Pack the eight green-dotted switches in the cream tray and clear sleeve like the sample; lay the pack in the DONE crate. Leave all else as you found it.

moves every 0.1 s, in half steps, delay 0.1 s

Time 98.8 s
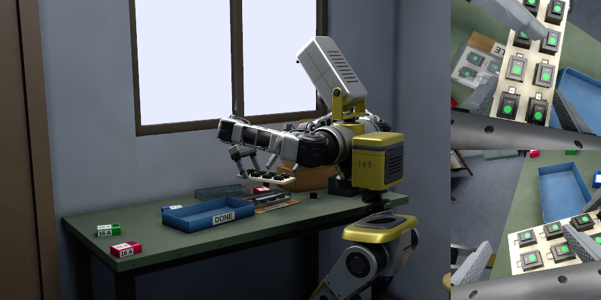C509 R549598736446558439425499566110e635555814 L524606755538589473442500419083e504556700

L444478428499474499500
L442486427500472497500
L441496425499472499500
L441502425499472499500
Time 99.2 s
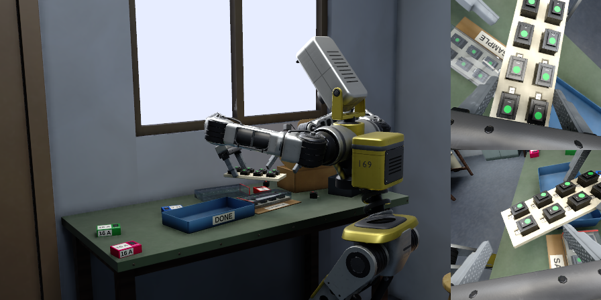C509 R549598736446558439425499566110e635555814 L511602739543588482460500408083e495554680

L447510431499474499500
L454518440500478500500
L465524455500484500500
L479526473499490499500
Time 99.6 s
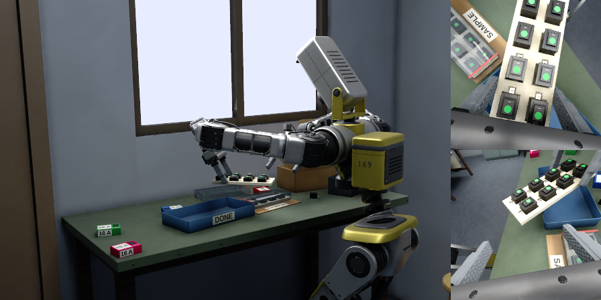C509 R549598736446558439425499566110e635555814 L500605725546588490477500403083e491555662

L491520486
L498510496499498501500
hold
L500498500500500500500
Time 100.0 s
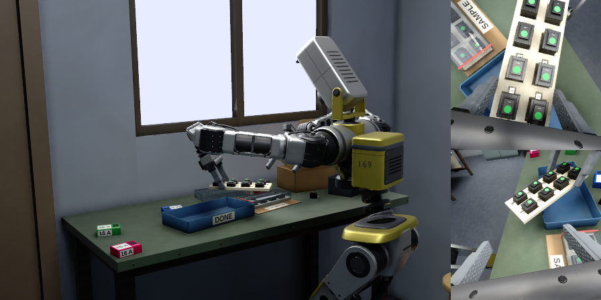C509 R549598736446558439425499566110e635555814 L499609722546588490480500402083e490557658

hold
B497500504
B489500514
B478499528
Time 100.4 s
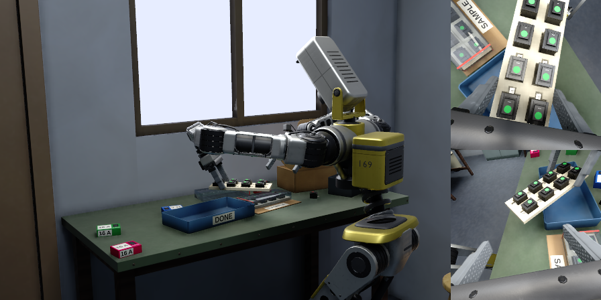C509 R550598735447558438423499564110e634555813 L499609720546588491482499402083e492557654

L501498496 B468499543
B459498555
R500500497 L500498497 B452497564
B447497570
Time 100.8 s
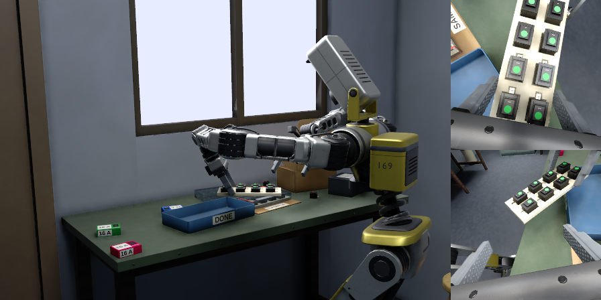C509 R557598714458558430414499552110e628555805 L509609691547588498497500400083e513557626

L501498499 B445497573
B447496572
B450496567
B456497560
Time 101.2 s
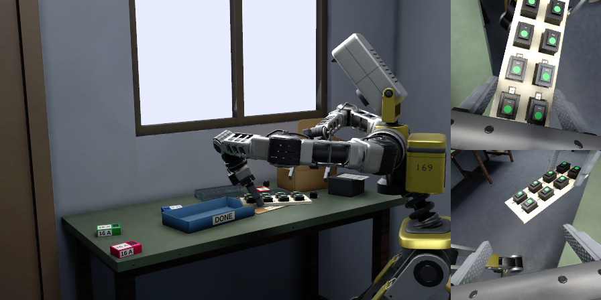C509 R570598691471558424406499535110e623555796 L528609660546588508516500401083e539557600

B464498549
L499500501 B473499537
B484500522
R499500501 L497500503 B495500510
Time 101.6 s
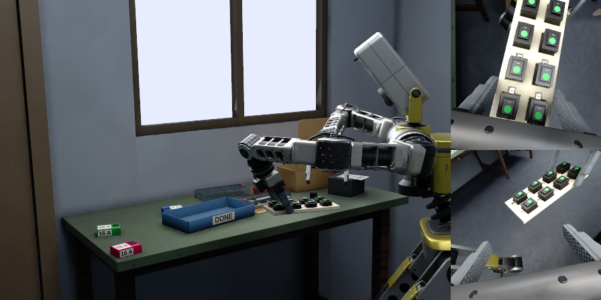C509 R583598676482558420402499521110e620555786 L545609639544589514530500405083e569557579

R497500503 L496500504 B506500510
B516500522
L499500499 B524501538
L498500496 B531502551
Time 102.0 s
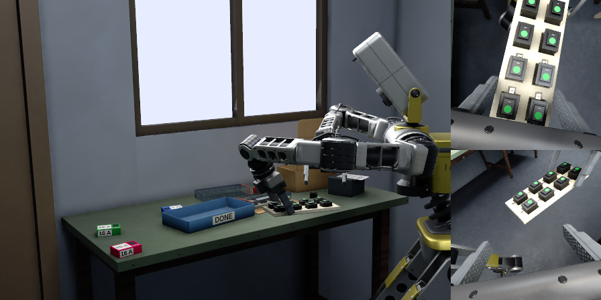C509 R578598674486558420401499516110e614555785 L542609636544589516534500406083e569557577

R500502497 L500500497 B537502561
B542502568
L500500500 B544503573
L501500499 B544503573
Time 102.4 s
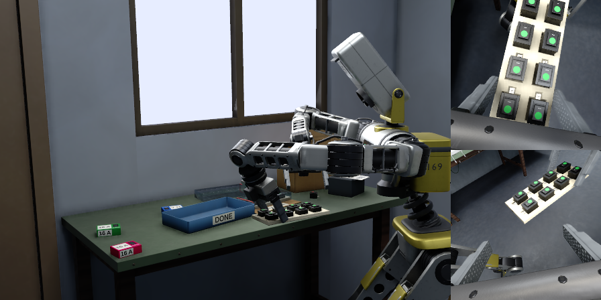C509 R561598661502558418400499498110e578555778 L533609616540589524551500414083e571557565

B542503570
R500498500 B539503564
B534502555
L500498500 B526501544
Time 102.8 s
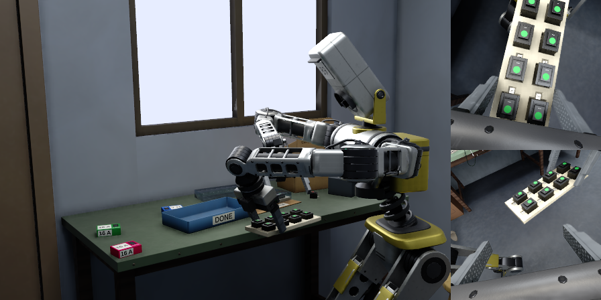C509 R546598643518558420403499477110e538555760 L528609594534588532568500427083e576557550

B518501531
B509500516
R500500503 L500498503
hold
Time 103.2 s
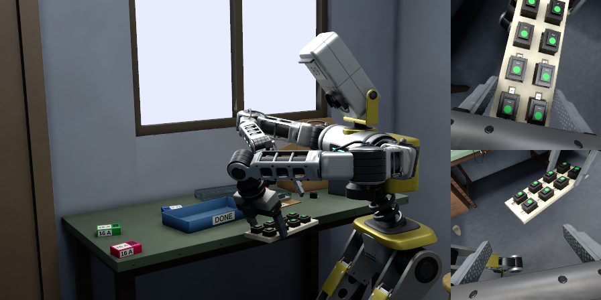C509 R542598635525558422405499470110e521555749 L528609585532588534573500432083e579557544

hold
hold
hold
hold
R492504530507504495500
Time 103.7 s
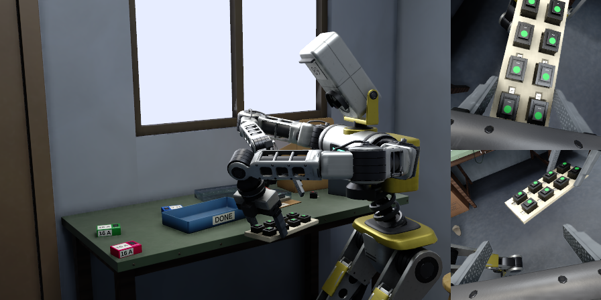C509 R542598636524558422405499470110e521555750 L528609586532588534573500432083e579557545

R484508563515508489500
R475512593522512485500
R472516612527514481500
R469516622530516479500
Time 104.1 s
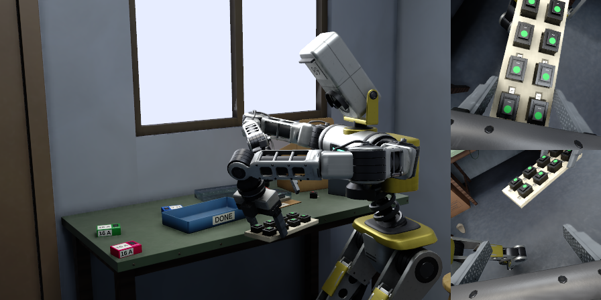C509 R539600648524564427403508476110e528558760 L528609585532588534573500432083e579557545

R467516624530518479500
R466516622530520481500
R466516622530520484500
R466516622530520484500
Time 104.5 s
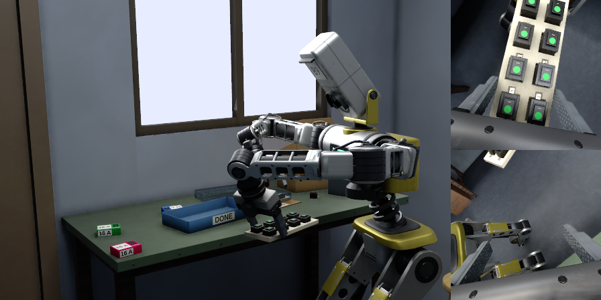C509 R531603678525575439404528495110e548563778 L528609585532588534573500432083e579557545

R466516622533520484500
R464516624533522484500
R464516624532522485500
R464516624532522488500
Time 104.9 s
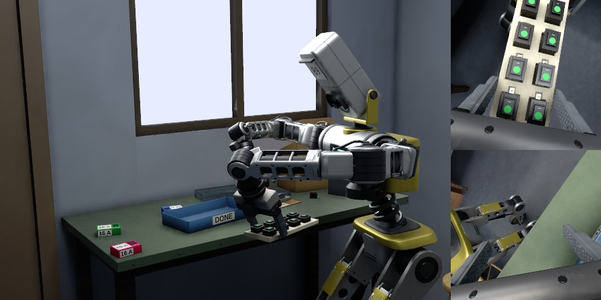C509 R524607704527584453409538517110e559567783 L528609585532588534573500432083e579557545

R463516622533524490500
R462516624533524490500
R463516625533524490500
R464518624532524491500
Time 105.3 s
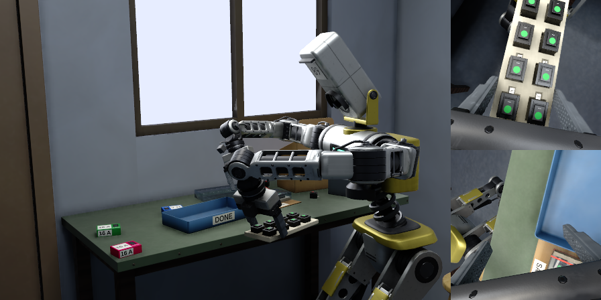C509 R517609727527590467416539538110e562568785 L528609585532588534573500432083e579557545

R464520624534526492500
R464522624532526494500
R467522624532526497500
R470526623533526500500
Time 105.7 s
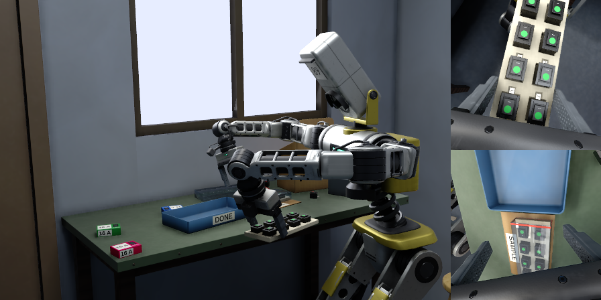C509 R509614757528595484430532564110e563568785 L528609585532588534573500432083e579557545

R473528623531526501500
R473530623530526503500
R474532622529524504500
R477530613526522504500
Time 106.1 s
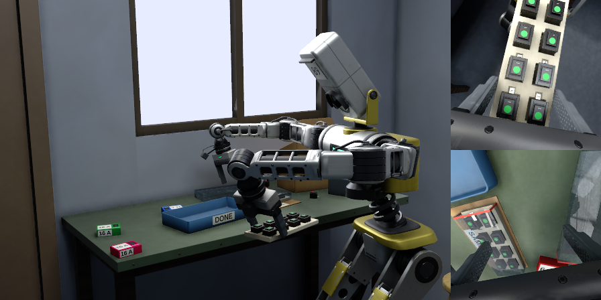C509 R504620783526596499444516581110e561567784 L528609585532588534573500432083e579557545

R480528600524520506500
R483522576519516506500
R487514553514512505500
R493506529
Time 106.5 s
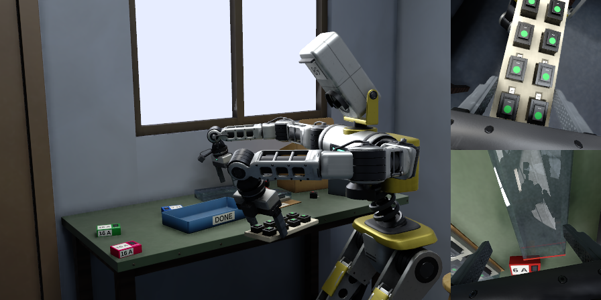C509 R501625802524597509456503590110e558568783 L528609585532588534573500432083e579557545

hold
hold
hold
R497516503
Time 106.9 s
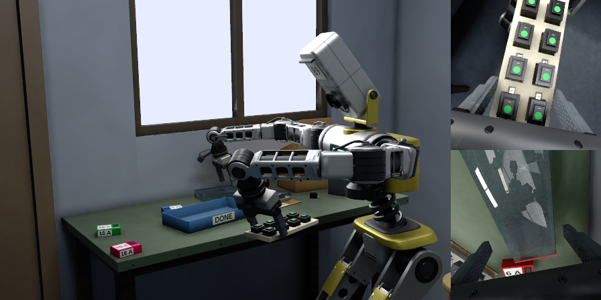C509 R500626804524597511457500590110e558568783 L528609585532588534573500432083e579557545

R496532507
R497540506
R499540501
R500534500
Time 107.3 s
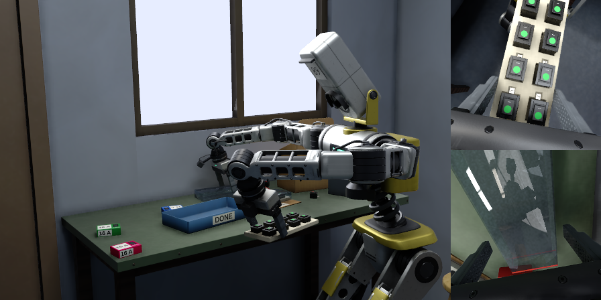C509 R500633805524596511457500590110e556568782 L528609585532588534573500432083e579557545

R500526500
hold
R500504500
hold
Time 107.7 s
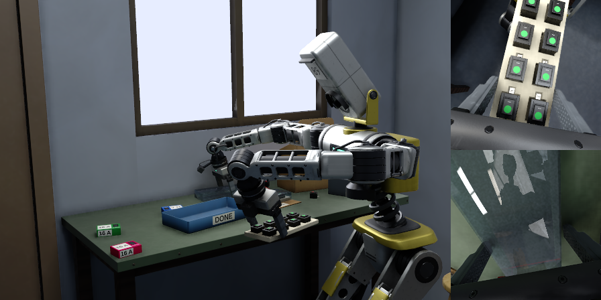C509 R500637805524597511457500590110e556569782 L528609585532588534573500432083e579557545

R500500500500502500483
hold
hold
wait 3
R500500500500498500497
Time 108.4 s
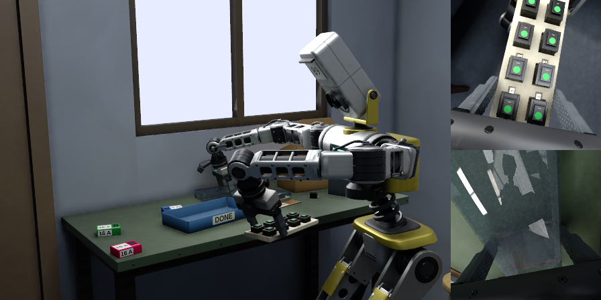C509 R500637805524597511458500591093e556569782 L528609585532588534573500432083e579557545

hold
R500500500500500500497
hold
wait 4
R501476499 L492476509500494500500
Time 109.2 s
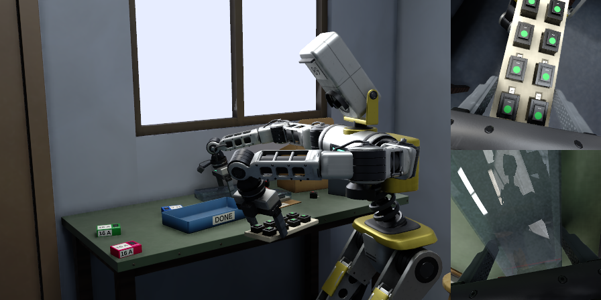C509 R500637805524597511457500590090e556569782 L528609585532588534573500432083e579557545

R498450493500504500500 L481454521500484500500
R493430472500514500500 L464452540500470500500
R489424447500524500500 L448466558501458499500
R484430424500534500500 L440484567501450499500
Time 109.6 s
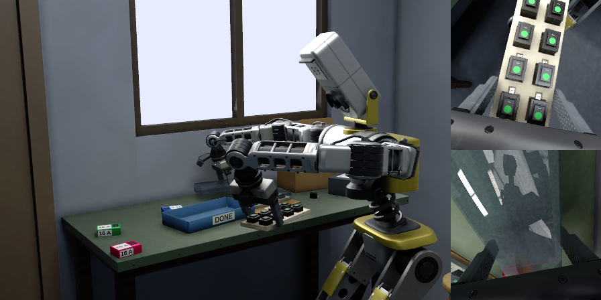C509 R499628802524597510461500592090e557568783 L524602590527589537581500441083e577555546

R484444410500540500500 L439496571501448501500
R482456403500542500500 L438506576501450501500
R482462400500544500500 L436514580501450501500
R479468398500546500500 L437520583501452501500
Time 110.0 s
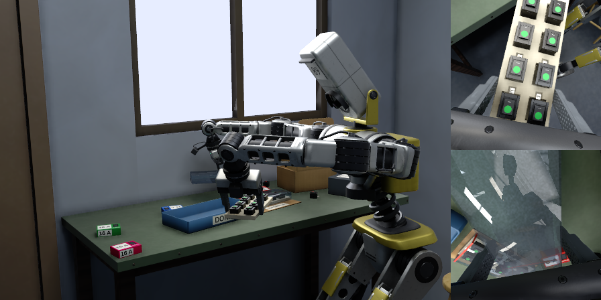C509 R496615784525597504488500599090e554567781 L510600605512588545597500475083e570553552

R479474398499548499500 L439522583503456500500
R480478396499548499500 L446522578501464499500
R480480396500548500500e472490483 L456522573500472500500e464494546
R479482395500548500500 L469518558500482503500
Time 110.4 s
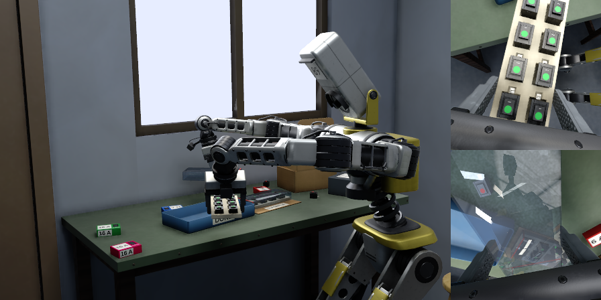C509 R491609762525597494522500597090e548566778 L498604623498588547600499507083e561553561

R479484395499550501500 L482512541
R480488393499550501500 L491508519501498501500
R480490393500548500500
R480492393500548500500
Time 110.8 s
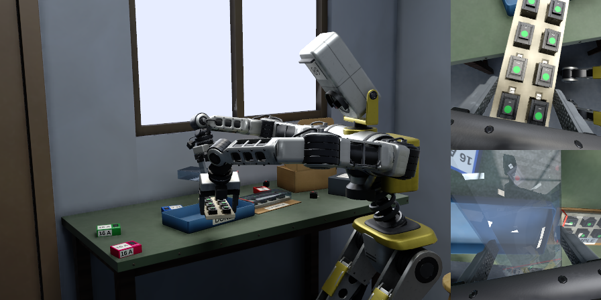C509 R486605736520597485559500581090e539564772 L493608632493588547599500516083e557553567

R479496395500550500500
R479500395499550499500
R479502395497548500500
R480508402499544501500e467494465
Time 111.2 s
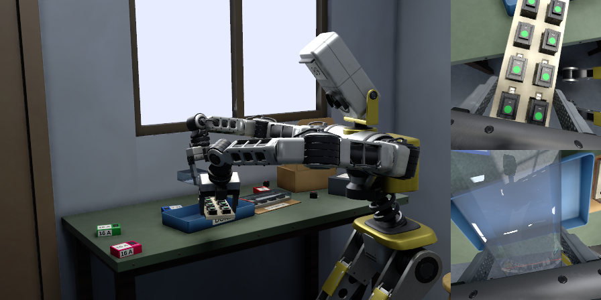C509 R482605713514597478584500554090e531564765 L493608632493588547599500516083e557553567

R483514415500540500500e471494466
R488520438500528500500
R492520464500516500500
R498510485500508500500
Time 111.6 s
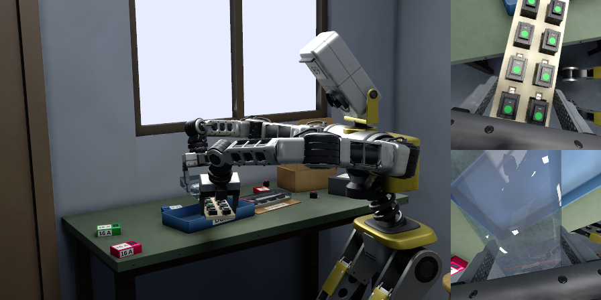C509 R479608698509597476594500533090e527563760 L493608632493588547599500516083e557553567

R500504497
hold
hold
hold
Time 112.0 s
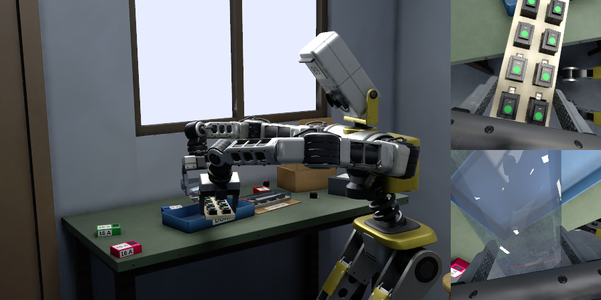C509 R478609696508597476596500529090e526564759 L493608632493588547599500516083e557553567

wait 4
L500498503
L499498507
L498498509
L496498510
L496498510
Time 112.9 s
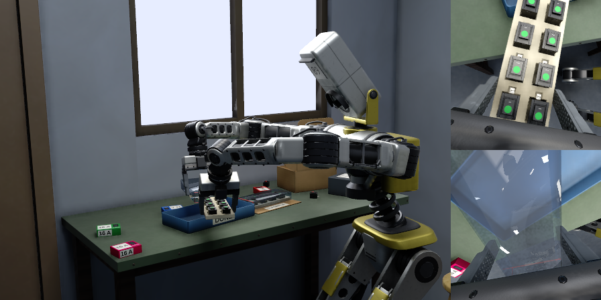C509 R478609696508597475596500530090e526564759 L493608633493588547599500516083e556552568

L496498510503498500500
L495498509
L492500506
L490500505
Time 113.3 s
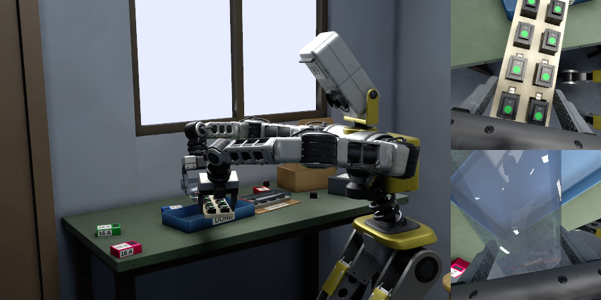C509 R478609696508597475596500530090e526564759 L492607635492588547599500517083e556553569

L490498505
L493498505
L495500506
R503500500 L498502509500496500500
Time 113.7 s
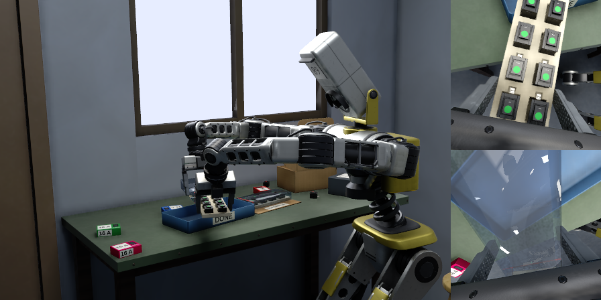C509 R478609696508597475596500529090e526564759 L490607636493588547599500516083e554553571

L499500510500494500500
L500500508
L499500507501494501500
L500500506501494501500
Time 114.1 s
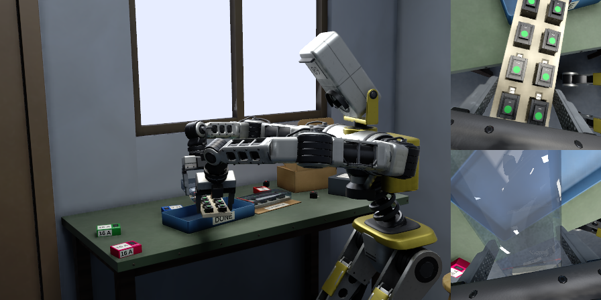C509 R478609696508597475596500529090e526564759 L490608639493588547599499517083e554553572

hold
hold
hold
L500500503500494500500
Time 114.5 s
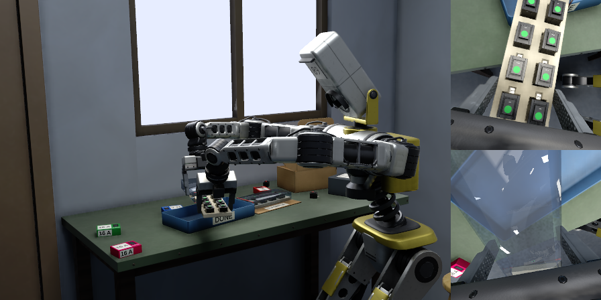C509 R478609696508597475596500529090e526564759 L490608639492588547598499518083e554553572

L506500508500490500500
L511502512499486501500
L512502513501486501500
L509502516501488501500
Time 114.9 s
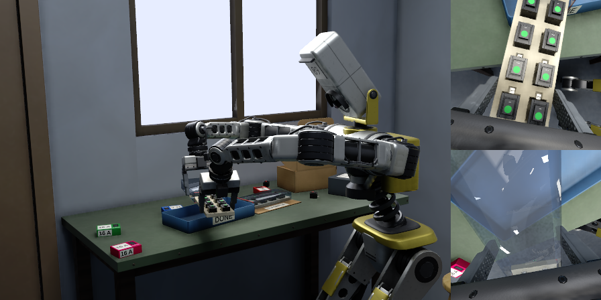C509 R478609696508597475596500529090e526564759 L492609642489588546597500524083e554551572

L504500522500490500500
L498500533
L492500539500496500500
L487500545
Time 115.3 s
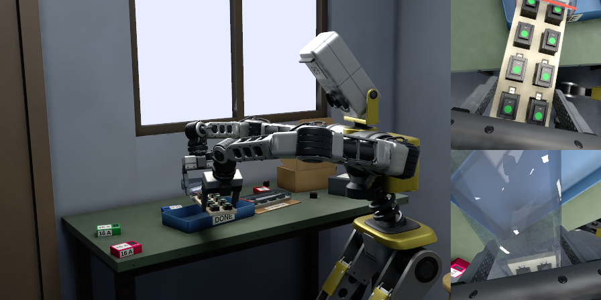C509 R478609696508597475596500529090e526564759 L493609647486588545596500529083e554550574

L484498550
L482498553
L483498552501498501500
L483498552
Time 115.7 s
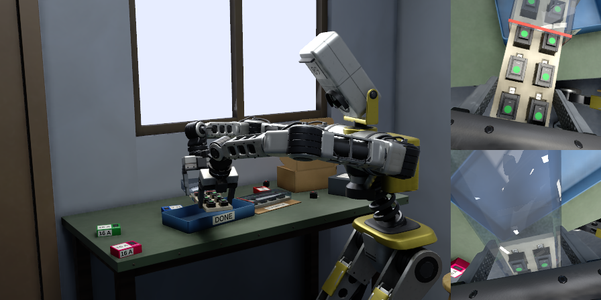C509 R478609696508597475596500530090e526564759 L490609658486588545596500529083e550550583

L483498552
L484498548
L485498540
L489498530
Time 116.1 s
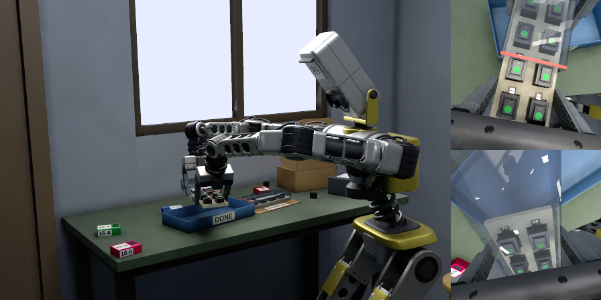C509 R478609696508597476595500530090e526564759 L486609669486588545595500530083e546551593

L493500520
L496500510
hold
hold
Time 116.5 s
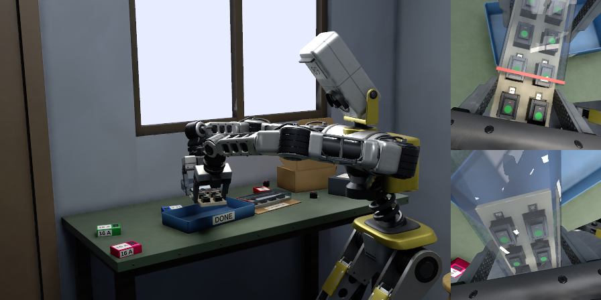C509 R478609696508597476595500530090e526564759 L485609673486588546595500530083e545553598

L500498497500500500516
L501500493
L509504475
L514508454
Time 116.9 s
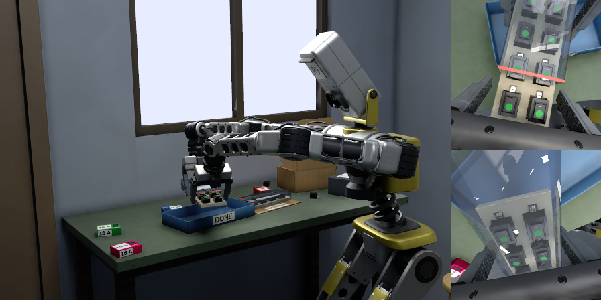C509 R478610696508597476595500530090e526564759 L485609672486588546596500530099e545552598

L520510435
L524512428499500499500
L521510438
L515508457
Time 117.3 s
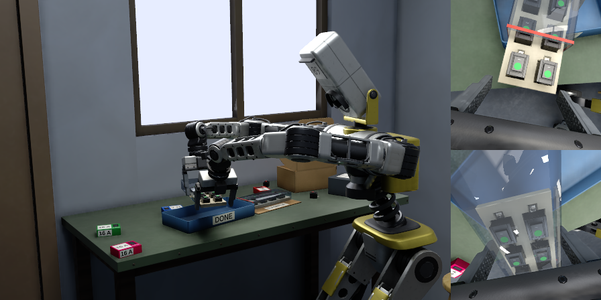C509 R478610696508597476596500530090e526564759 L490611658486588545595500530099e548551585

L509504478
hold
hold
R500498500 L499500501500500500460
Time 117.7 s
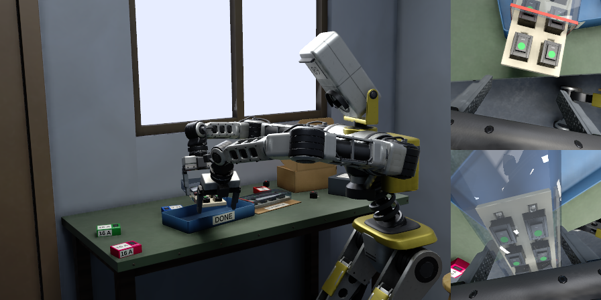C509 R478610696508597476596500530090e526564759 L491612654486588545595500530099e550551580

L499500501500500500460
L500500500500500500460
L501500501500500500489
hold
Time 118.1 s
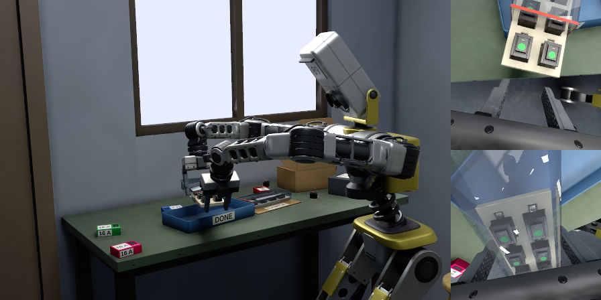C509 R478610696508597476596500530090e526564759 L491612654486588545595500530049e550551580

L499500507
L495500514
L493500523
L492500527
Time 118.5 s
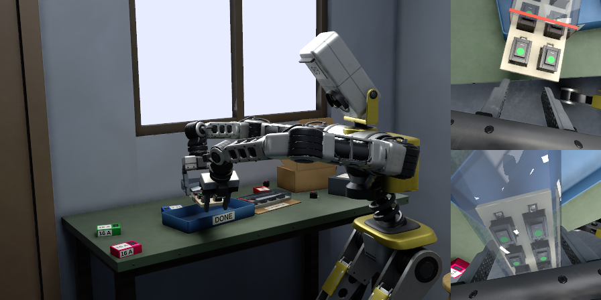C509 R478610696508597476596500530090e526564759 L490612656486588545595500530049e550551581

L490498532
L491498535
L489498536
L488498537
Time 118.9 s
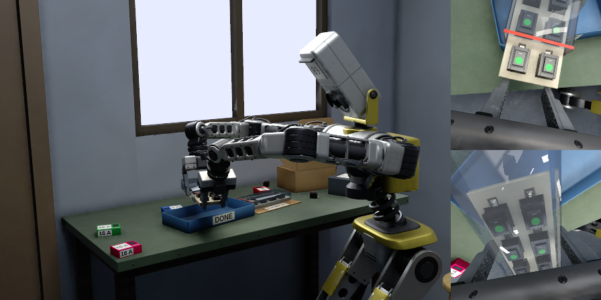C509 R478609696508597476596500530090e526564759 L488612664486588545595500530049e547552590

L488496537
L489496536
L492498530
L491498525
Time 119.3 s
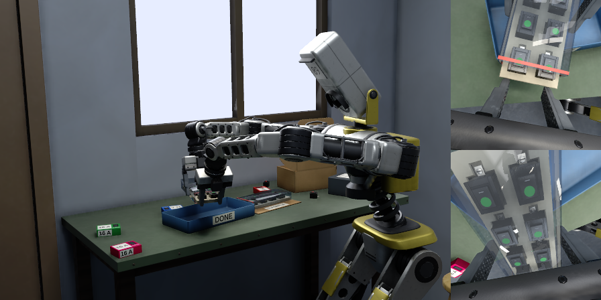C509 R478610696508597476596500530090e526564759 L486611671486588545595500530049e546553596

L494498519
L495500517
L498500511
L497500506
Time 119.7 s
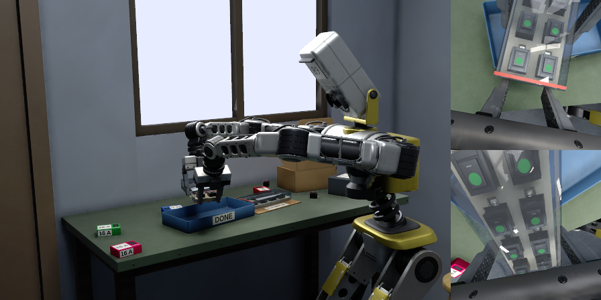C509 R478610696508597476596500530090e526564759 L485611675486588545595500530049e545554601

hold
L501500499
L506498487
L510496471
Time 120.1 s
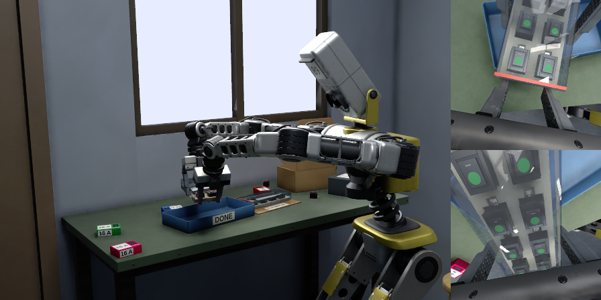C509 R478610696508597476595500530090e526564759 L485611675486588545595500530049e545554601

L512490457
L512486457
L508490473
hold
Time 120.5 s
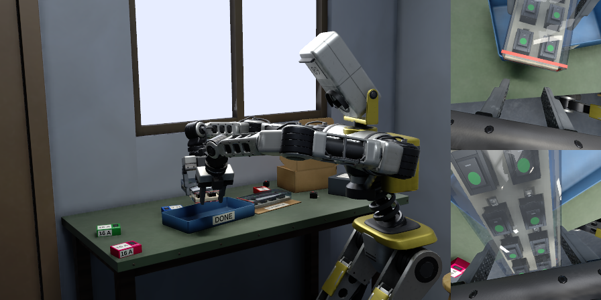C509 R478609696508597475595500530090e526564759 L487609666486588545595500530049e546551593

hold
hold
R503488505500488500500
R503478511500476500500
R505478515499462501500
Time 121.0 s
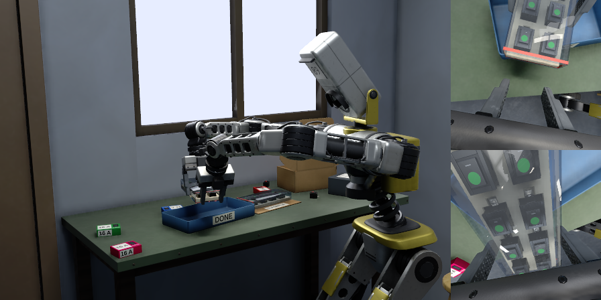C509 R479609696509597476594499533090e526564759 L487609666486588545595500530049e547551592

R508486518499454501500
R508490521500450500500
R508492521501450499500
R508494521500450500500
